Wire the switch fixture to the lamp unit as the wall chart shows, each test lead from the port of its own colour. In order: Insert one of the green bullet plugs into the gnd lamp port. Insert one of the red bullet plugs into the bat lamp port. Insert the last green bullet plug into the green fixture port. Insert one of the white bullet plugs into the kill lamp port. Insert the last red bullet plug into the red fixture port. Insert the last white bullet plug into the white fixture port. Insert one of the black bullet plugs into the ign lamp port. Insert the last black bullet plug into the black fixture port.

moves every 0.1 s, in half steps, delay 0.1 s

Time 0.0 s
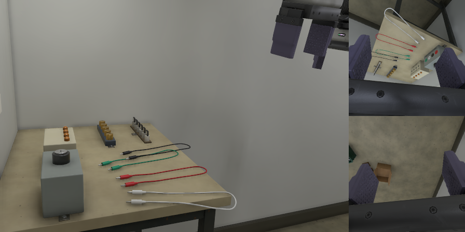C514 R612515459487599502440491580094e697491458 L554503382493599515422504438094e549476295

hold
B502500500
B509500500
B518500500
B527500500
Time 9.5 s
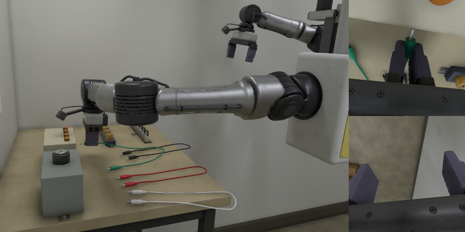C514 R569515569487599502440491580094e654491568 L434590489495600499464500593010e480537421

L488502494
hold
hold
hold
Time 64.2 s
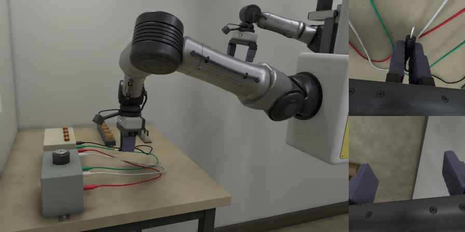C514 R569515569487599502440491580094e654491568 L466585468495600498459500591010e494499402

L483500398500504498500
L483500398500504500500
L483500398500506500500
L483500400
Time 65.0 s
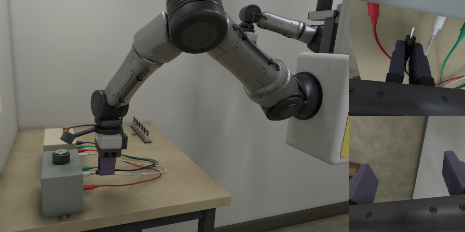C514 R569515569487599502440491580094e654491568 L459587430495600498464500593010e509489389

L480522491
L482510494
L488502496
hold
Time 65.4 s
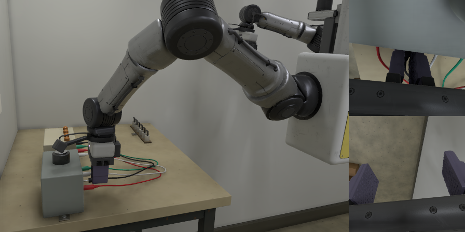C514 R569515569487599502440491580094e654491568 L455590428495600498464500593010e506492389

hold
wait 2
L496498500
L492498498
L490498496
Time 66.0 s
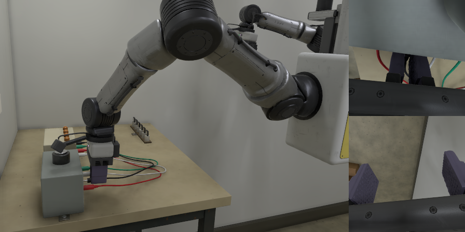C514 R569515569487599502440491580094e654491568 L455590428495600498464500593010e506492389

L486498494
L482496494
L476494491
L474494489
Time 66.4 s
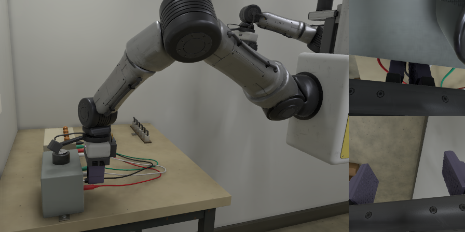C514 R569515569487599502440491580094e654491568 L453590427496600498464500593010e506493389

L472492487
L470490487
L474490489
hold
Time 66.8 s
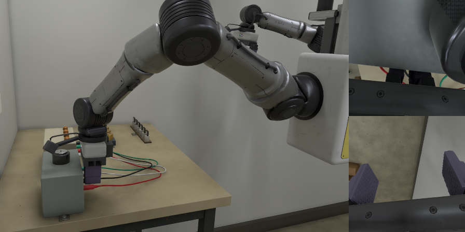C514 R570516569487599502440491580094e654491568 L452590426498600499464501593010e505494389

L486494494
L494498498
L500500500
L502500502
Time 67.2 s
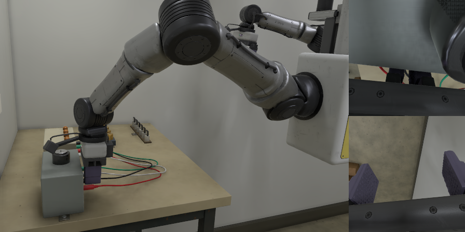C514 R569515569487599502440491580094e654491568 L452590426497600498464500593010e505494389

hold
hold
L502500502500500500514
hold
hold
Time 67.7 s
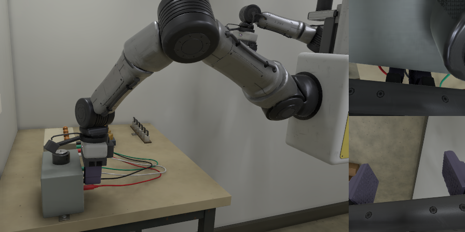C514 R569515569487599502440491580094e654491568 L452590427495600498464500593010e505494389

hold
hold
hold
L502494500
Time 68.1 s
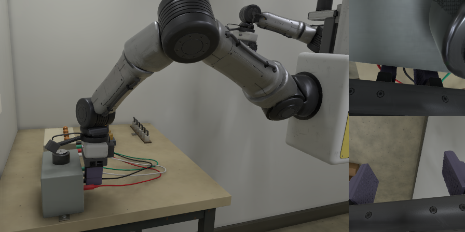C514 R569515569487599502440491580094e654491568 L452590427495600498464500593024e505494389

L512476502
L520460507500500502500e526478487
L526454511500500508500
L528456513500500516540
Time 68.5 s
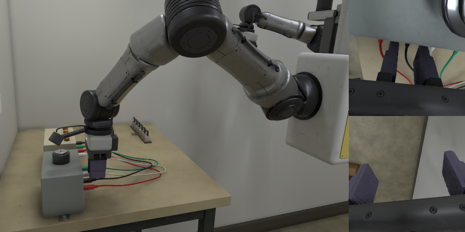C514 R569515569487599502440491580094e654491568 L455585428494600498464500593024e508491388

L532456513497500526540
L536452515495500534540
L540450517495500538535
L542450519497500538500e554452499
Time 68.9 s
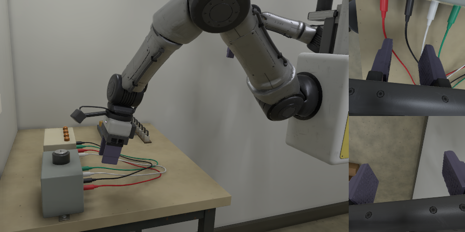C514 R569515569487599502440491580094e654491568 L462575431473596495464495593044e517480388

L541450521499500538500e552472483
L540452519497500536500e547498463
L532462513497500528500e533522455
L520474509499500520500e521532457
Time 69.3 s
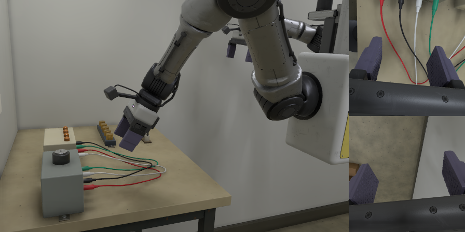C514 R569515569487599502440491580094e654491568 L470564435449586494467487594065e528473385

L508486504500500510500e509524474
hold
hold
L500500500500500500500
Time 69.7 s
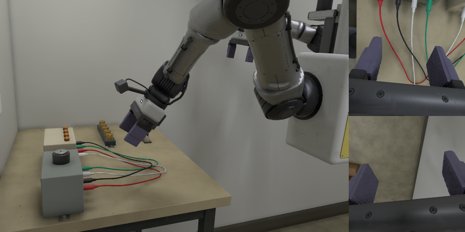C514 R569515569487599502440491580094e654491568 L472562436443582493468485594065e531478379

hold
hold
hold
hold
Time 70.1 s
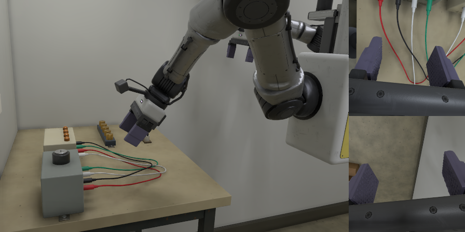C514 R569515569487599502440491580094e654491568 L472562436443582493468485594065e531478379

hold
hold
hold
hold
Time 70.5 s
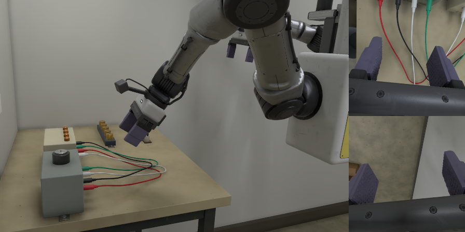C514 R569515569487599502440491580094e654491568 L472562436443582493468485594065e531478379

done
